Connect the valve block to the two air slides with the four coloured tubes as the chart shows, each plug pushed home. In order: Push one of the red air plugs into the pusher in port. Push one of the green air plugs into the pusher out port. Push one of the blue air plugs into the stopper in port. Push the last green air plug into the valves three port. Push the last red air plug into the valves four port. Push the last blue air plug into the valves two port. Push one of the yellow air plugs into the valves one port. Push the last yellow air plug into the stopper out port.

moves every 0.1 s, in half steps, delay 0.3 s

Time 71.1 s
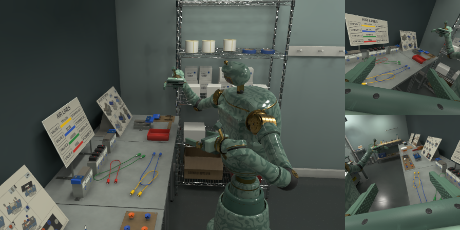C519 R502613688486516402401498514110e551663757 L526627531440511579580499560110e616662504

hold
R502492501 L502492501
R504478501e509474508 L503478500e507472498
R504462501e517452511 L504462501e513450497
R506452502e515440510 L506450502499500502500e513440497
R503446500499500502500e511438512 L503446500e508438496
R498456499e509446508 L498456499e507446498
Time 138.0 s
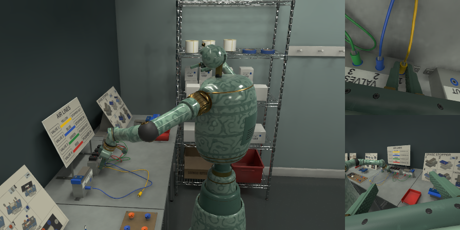C519 R543595757416516448447498585110e634639762 L402702596459591503491500400014e473627547

L504498501500500500511
hold
hold
hold
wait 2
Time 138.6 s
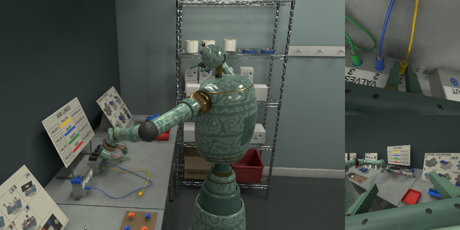C519 R543595757416516448447498585110e634639762 L402702596459591503491500400014e474627546

L503496500500500500505
L508484499
L519466495501498498500
L542446480503488500500
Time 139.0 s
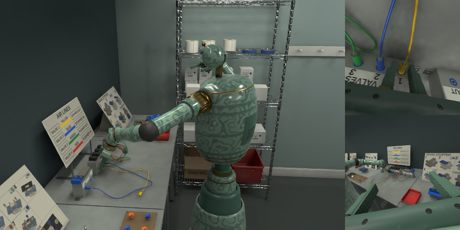C519 R543595757416516448447498585110e634639762 L403702596459591503491500400030e474626546

L563438464506476499500
L576456443507462498500
L581480424510446498500e552422460
L582494417511440496500
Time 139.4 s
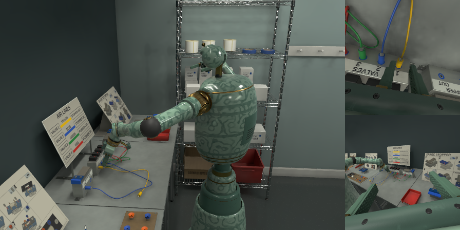C519 R543595757416516448447498585110e634639762 L412691592458591502500502400030e479616539

L582502417508438496500
L583508415504438495500
L584516417502438491500
L583520415499436492500
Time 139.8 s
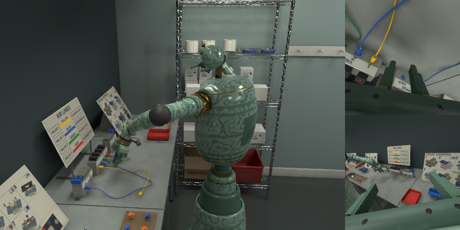C519 R543595757416516448447498585110e634639762 L427689577460592492536508407030e487603534

L582524417495436493500e519478495
L579526420492438494500e511488496
L574524426489444494500e506492499
L558520442490456497500
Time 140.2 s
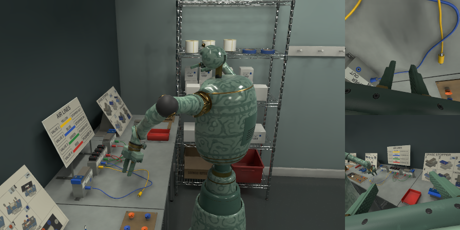C519 R543595757416516448447498585110e634639762 L445692560472593477575506434030e495592532

L540512461491470498500
L521506481
L508502494498496499500
hold
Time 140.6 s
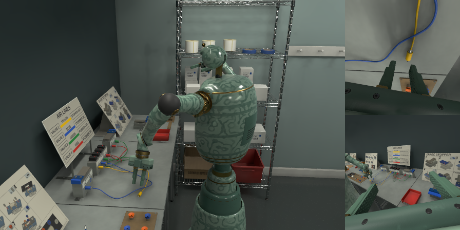C519 R543595757416516448447498585110e634639762 L459697546485592463594501466030e497590531

hold
L498516499
L500532497
L500542497
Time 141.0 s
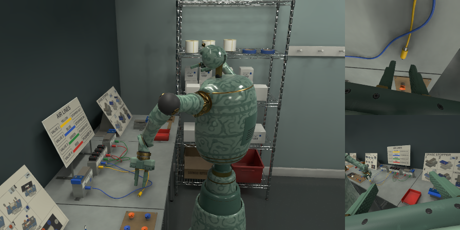C519 R543595757416516448447498585110e634639762 L461697544487591461595500470030e496590531

L498546499
L500538500
L500526500
L501514498
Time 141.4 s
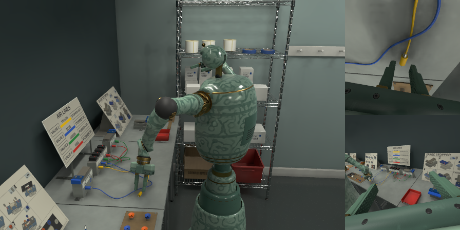C519 R543595757416516448447498585110e634639762 L461705544488591461595500470030e493594532

hold
L500506500500500500471
hold
hold
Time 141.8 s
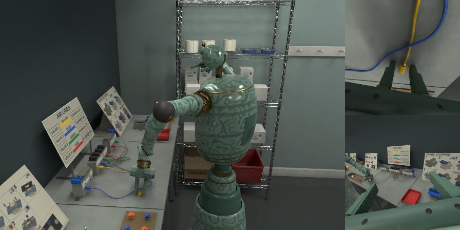C519 R543595758416516448447498585110e634639762 L461709544487591461595500469030e491599532

hold
hold
hold
L501506498
hold
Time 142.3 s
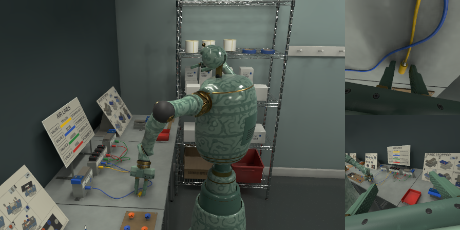C519 R543595758416516448447498585110e634639762 L461709544487591460595500469030e491599532

hold
hold
L501488498
L498464499501502498500
L488432505503512500500
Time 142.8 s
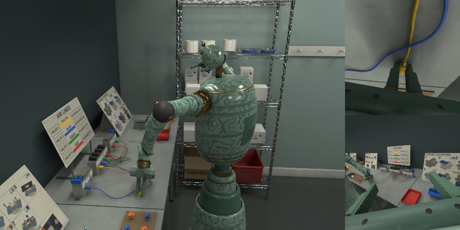C519 R543595758416516448447498585110e634639762 L461709544487591460595500470014e491599532

L473416514504524501500e542444493
L448436525506542502500
L425464534506560502500
L414484538505570504500
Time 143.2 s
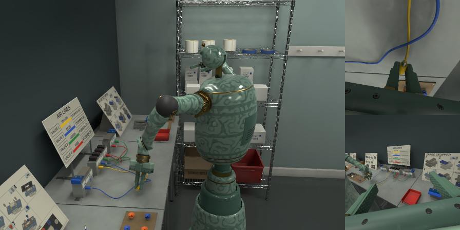C519 R543595757416516448447498585110e634639762 L459699544485592463593500463014e494592532

L413494539503572505500
L414498541499572504500
L414502541497572503500
L416508542497572500500
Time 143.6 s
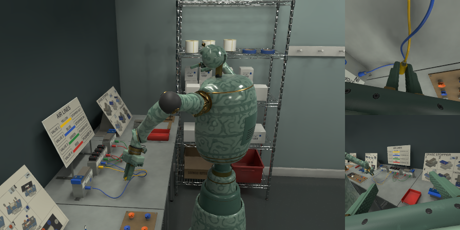C519 R543595757416516448447498585110e634639762 L440691553468592479562504422014e497589531

L417514540496570502500
L422528534497556503500
L429540527497542503500
L448540516497524503500
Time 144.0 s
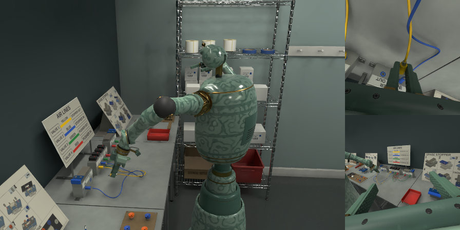C519 R543595757416516448447498585110e634639762 L422693562460592497512502401014e490596533

L467536509499510502500
L485520503
hold
L501500498
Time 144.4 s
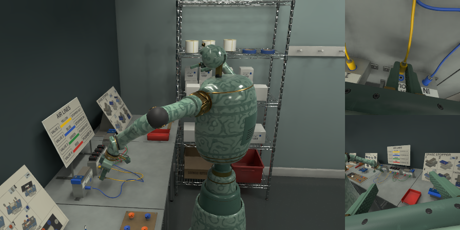C519 R543595757416516448447498585110e634639762 L410701566459591504492500400014e484606535

hold
hold
hold
L484498494
L468498492
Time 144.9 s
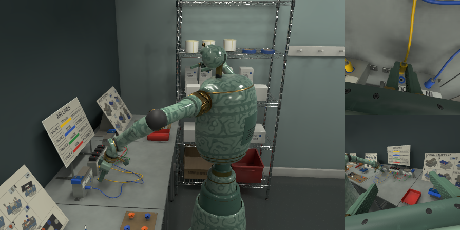C519 R543595757416516448447498585110e634639762 L409703566459591504491500400014e483609536

L465500495499502502500
L471500497
L474498500
L477498502
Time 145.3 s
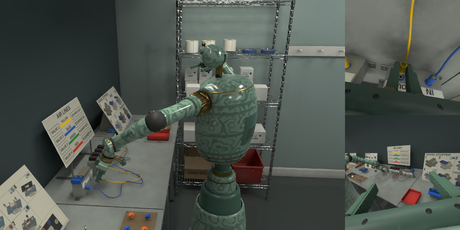C519 R543595757416516448447498585110e634639762 L405703565459591504491500400014e482611537

L473498504
L469498503
L475498502
L480498502
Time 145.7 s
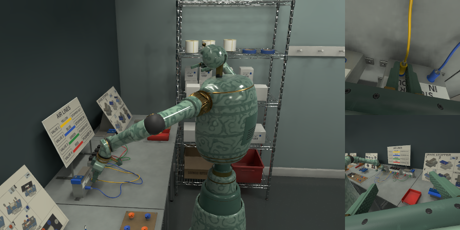C519 R544595757416516448447498585110e634639762 L401702565460592503491499400014e480615538

L493498499
L506498499
L507498501
L506498502502500501500
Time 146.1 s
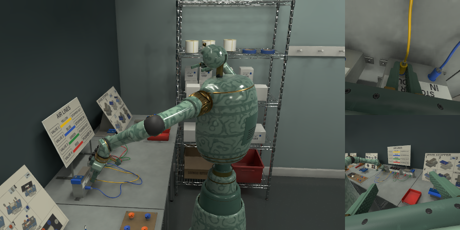C519 R544595757416516448447498585110e634639762 L400703565461592503491499400014e479617539

hold
hold
L506498502501500498511
hold
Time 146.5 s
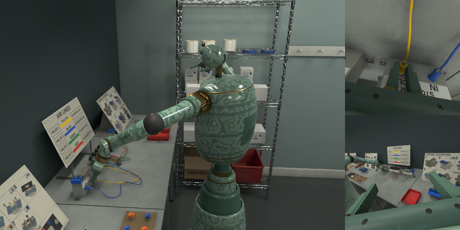C519 R543595757416516448447498585110e634639762 L400703565459591503491500400014e480615538

hold
hold
L501498498500500500506
L507482498
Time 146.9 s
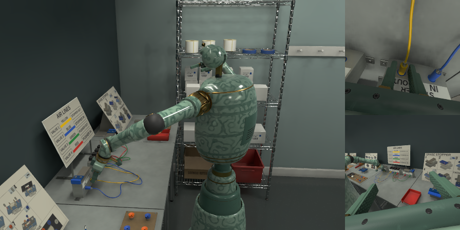C519 R543595757416516448447498585110e634639762 L401702565459591504491500400025e480615538

L520460498
L545436496497500500500
L572420492496500499529e551412472
L593420488494500498500e567406472
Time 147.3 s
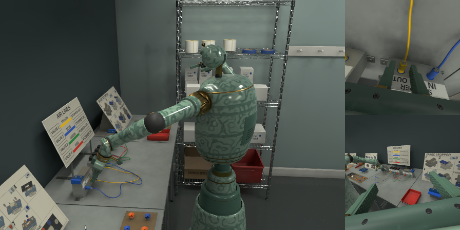C519 R543595757416516448447498585110e634639762 L403698565459591504491500400031e482610537

L605430486493498496500
L607436487491498498500
L603440489491498498500
L582454492493498496500
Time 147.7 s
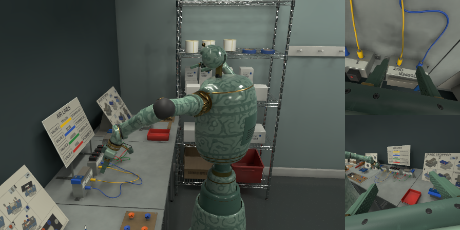C519 R543595757416516448447498585110e634639762 L418683563459591500491496400060e491596532

L555470493
L527486496
hold
hold
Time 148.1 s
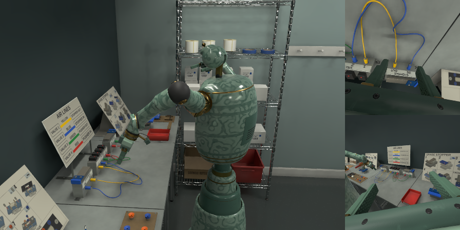C519 R543595757416516448447498585110e634639762 L438671561460591494493490401060e507578532

hold
hold
hold
hold
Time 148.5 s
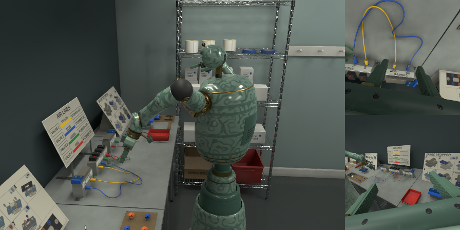C519 R543595757416516448447498585110e634639762 L440670560460592494493490401060e510575532

hold
hold
hold
hold
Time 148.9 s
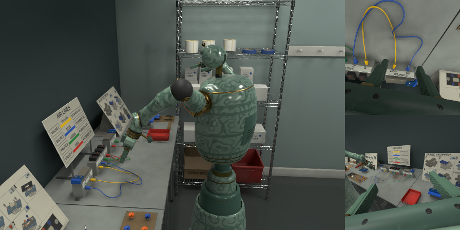C519 R543595757416516448447498585110e634639762 L440670560460592494493490401060e509575532

hold
hold
hold
hold
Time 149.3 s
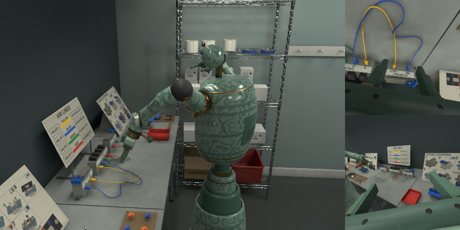C519 R543595757416516448447498585110e634639762 L440670560460592494493490401060e509575532

done
